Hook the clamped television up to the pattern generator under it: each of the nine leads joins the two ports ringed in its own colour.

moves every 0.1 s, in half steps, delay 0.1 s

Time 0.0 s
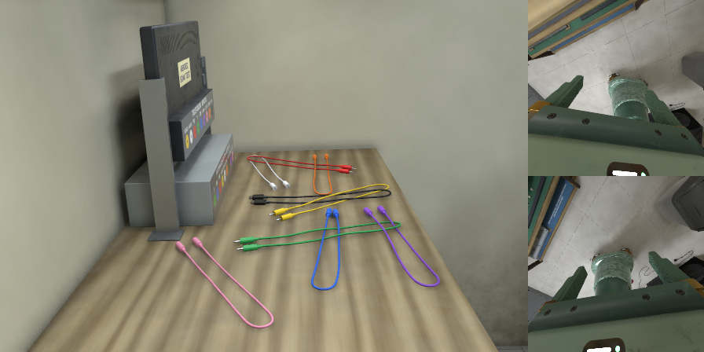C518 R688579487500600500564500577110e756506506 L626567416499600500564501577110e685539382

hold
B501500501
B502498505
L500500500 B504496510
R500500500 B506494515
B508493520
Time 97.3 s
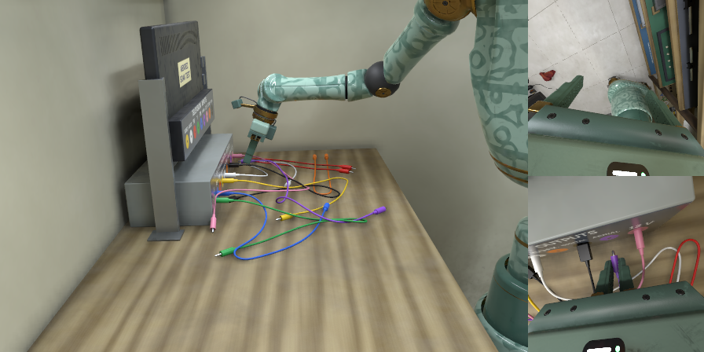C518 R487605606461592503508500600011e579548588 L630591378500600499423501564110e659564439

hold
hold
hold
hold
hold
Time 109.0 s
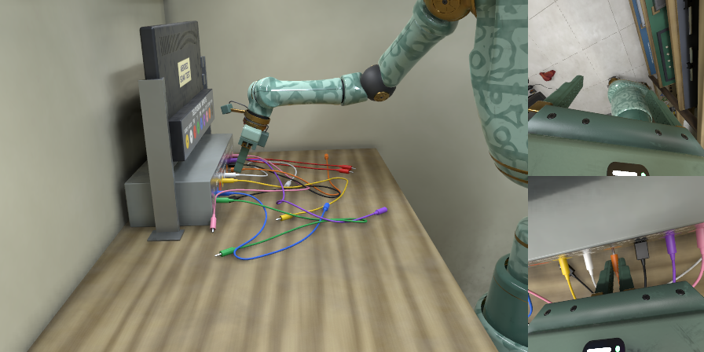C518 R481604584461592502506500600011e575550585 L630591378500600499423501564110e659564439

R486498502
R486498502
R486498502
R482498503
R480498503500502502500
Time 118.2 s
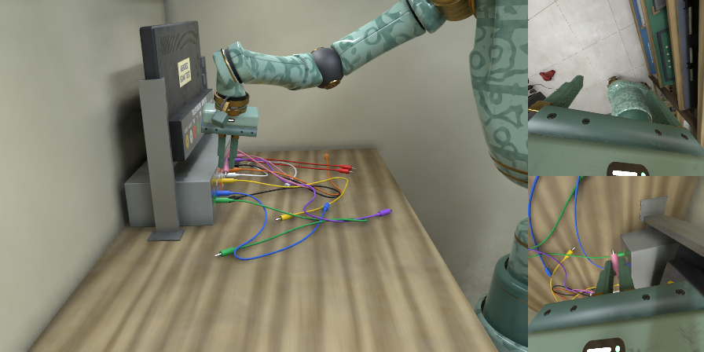C518 R480580514485597520401486496011e538536555 L630591378500600499423501564110e659564439

R531488576488532498500e520470584
R531486590481548497500e528458597
R527480599477556498500e539456599
R523476600478560500500e551476585
R519476602476562504500e564508568
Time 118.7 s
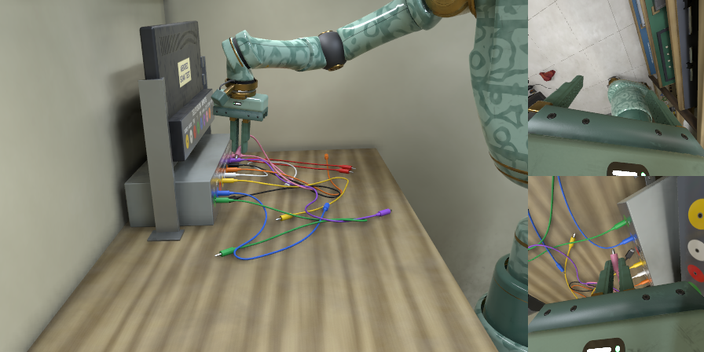C518 R487577536491599510406488533011e544528576 L630591378500600499424501564110e659564439

R516478607477564508500e572530555
R511478614479566510500e572536543
R505478617482568511500
R501480615482568515500
R497482614483568519500
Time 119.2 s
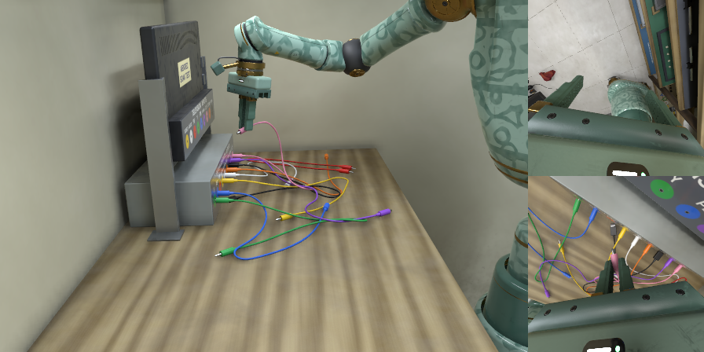C518 R489571564485599496441494581011e561534590 L630591378500600499423501564110e659564439

R486486614485570521500
R474488614489570522500
R458496598493560521500e502520486
R444502578495548517500
R444508552498530511500
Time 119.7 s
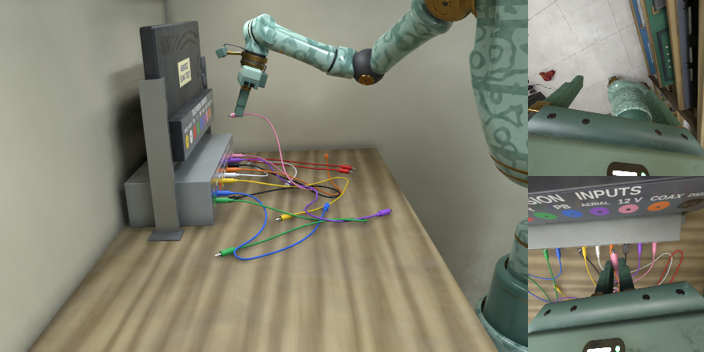C518 R482568591466594499495499600011e570540591 L630591378500600499423501564110e659564439

R450510529
R469508511
R487502504
hold
hold
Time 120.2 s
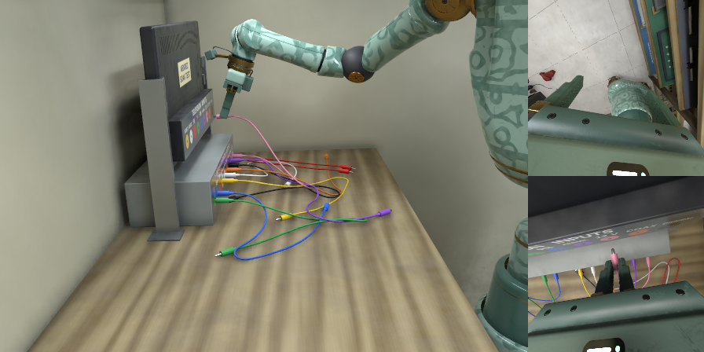C518 R474570596463593501504500600011e563538588 L630591378500600499423501564110e659564439

hold
hold
hold
R498498498500502500500
R493496497500504500500
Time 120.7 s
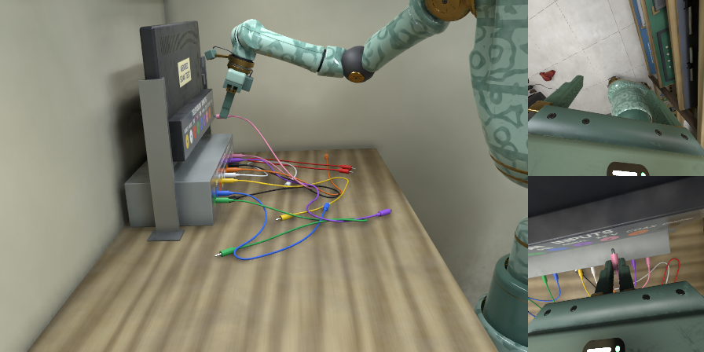C518 R474570596463593502504500600011e563538588 L630591378500600499423501564110e659564439

R489496498500504500500
R488498500
R490498502
R490498502
R490498502
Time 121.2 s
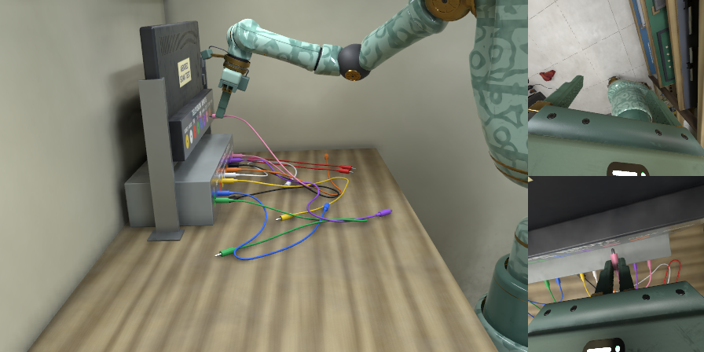C518 R470569596463593502506500600011e560536587 L630591378500600499423501564110e659564439

R490498502
R490500502
R488500500
R486498500
R484500503
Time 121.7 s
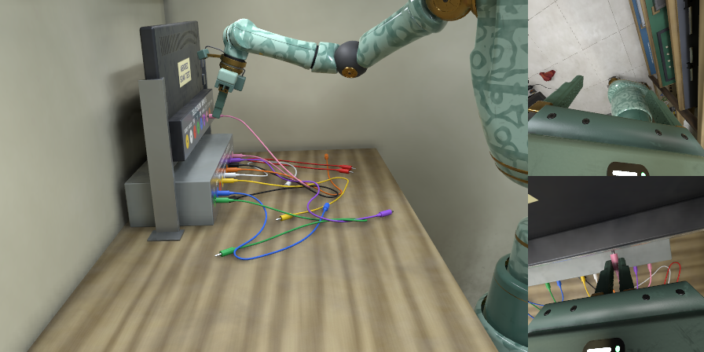C518 R468569596464593502506500600011e558535587 L630591378500600499423501564110e659564439

R484500503
R482500503501502504500
R480500503
R478500504
hold
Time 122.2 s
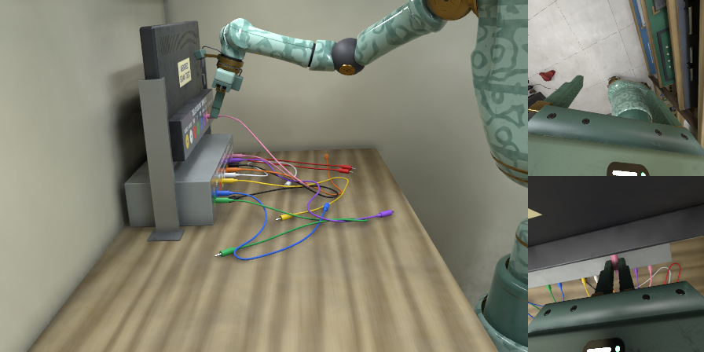C518 R467569596465593502506500600011e556533586 L631591378500600499424500564110e659564439

R484500503
R488500502
R490500504
hold
R490500502
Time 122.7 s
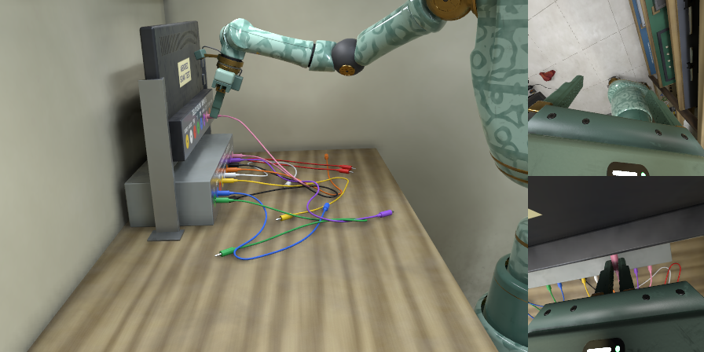C518 R467569596464593502506500600011e556533586 L630591378500600499423501564110e659564439

hold
hold
R494500501
R496500503501500504512
hold
hold
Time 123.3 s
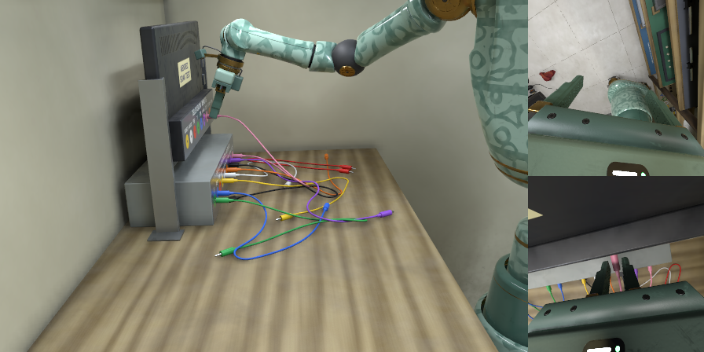C518 R467569596463593502506500600023e557534586 L630591378500600499423501564110e659564439

hold
R504494497
R515478493
R530460485
R544450460
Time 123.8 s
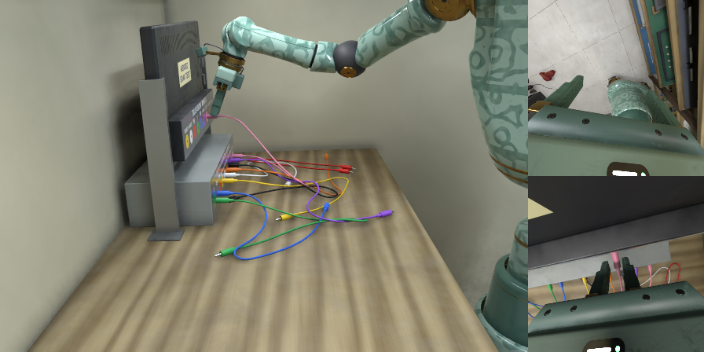C518 R469565595462593503506500600023e559535587 L630591378501600499423501564110e659564439

R552450433500498500492
R553474406500496498500
R551504390500492498500
R546536389500486500500
R543560395498482500500e532542485
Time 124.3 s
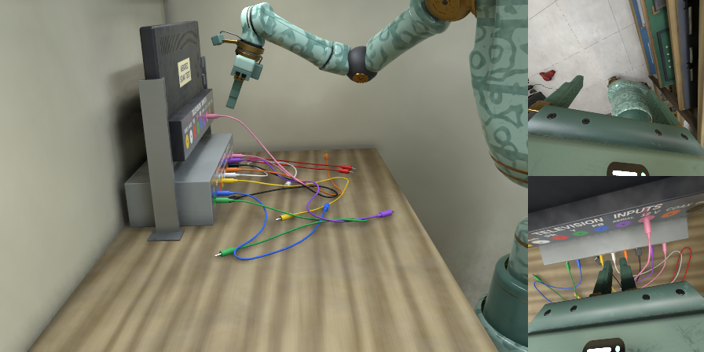C518 R482562571462592502501499600015e567540589 L630591378501600499423501564110e659564439

R538582409498480498500e534552474
R532598424498480498500
R523612441498480500500
R514618459498482502500
R500620478498486502500
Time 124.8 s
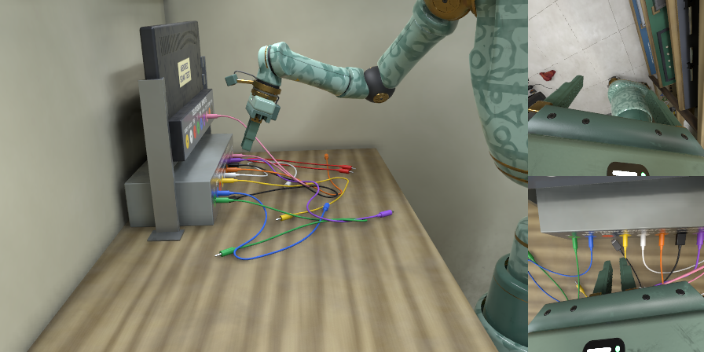C518 R489585554462592495486500599015e574551583 L630591378501600499424501564110e660564439

R490614491500492500500
R486596500500496500500
R487570504
R493536505
R497514505
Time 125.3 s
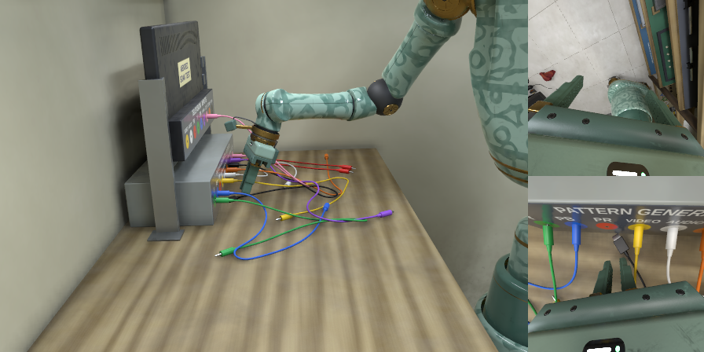C518 R487609552462592492480500598015e577558576 L630591378500600499423501564110e660564439

hold
hold
R500498500500498500500
hold
hold
R508500511500496500503
